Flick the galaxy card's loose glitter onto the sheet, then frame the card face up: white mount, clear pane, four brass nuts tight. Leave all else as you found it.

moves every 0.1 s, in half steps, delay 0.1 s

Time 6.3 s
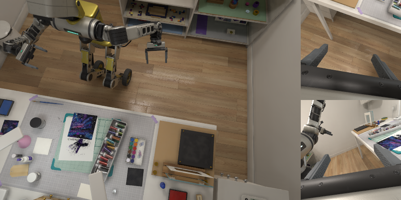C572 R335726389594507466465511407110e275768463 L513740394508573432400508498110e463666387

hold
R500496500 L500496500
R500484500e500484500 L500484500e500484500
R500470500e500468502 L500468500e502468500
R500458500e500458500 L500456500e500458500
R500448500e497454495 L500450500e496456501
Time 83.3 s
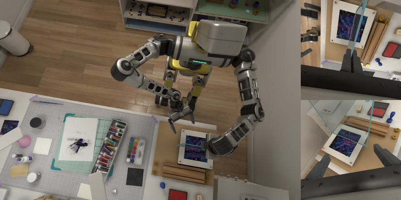C572 R551734287536565433412500453110e471663340 L572719260500600500483500401002e625693299

hold
hold
hold
L508500498492500502500
L516504501484500503500e541506502
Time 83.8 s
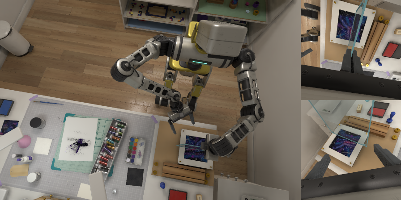C572 R551734287536565433412500453110e471663340 L573719260499600496483496401002e626694299

L527508501474500503500
L533510502468498504500
L533512504466498505500
L534514506467500507500
L531518510467500507500
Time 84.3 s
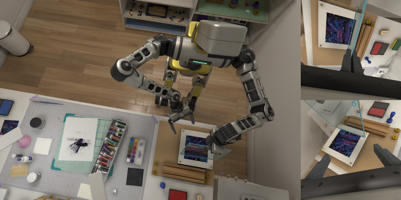C572 R551734287536565433412500453110e471663340 L580722261495595469485468406002e644700302

L528522517466500505500
L525528522464500505500
L521532524464500505500
L517534525466500505500
L514538528466500505500
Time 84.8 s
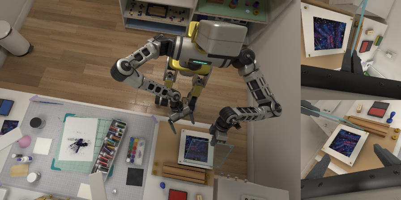C572 R551734287536565433412500453110e471663340 L587730266490579439487438422002e660708311

L510544529464500505500
L506546529464500505500
L500550531465500507500
L494554530465500507500
L492554530464500505500
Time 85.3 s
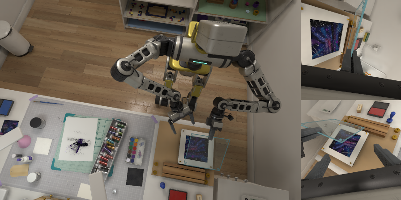C572 R551734287536565433412500453110e471663340 L587745275486550415492414450002e667720320

L491554528464500505500
L489558527464500505500e489552529
L488562523462500505500e483550526
L485564519462500505500e476552523
L485564517464500505500e470552522
